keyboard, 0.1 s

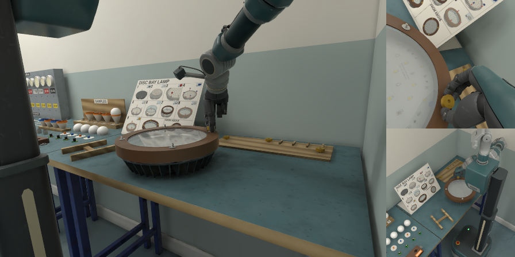R 51 147 708, 0 100 0, 1 0 100, 17, tips 14 30 124, 23 64 125, 6 62 125, -10 43 56, -22 42 51. Base. Camera 249, -1 21 98, 100 5 0

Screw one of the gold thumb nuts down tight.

> e6 x14
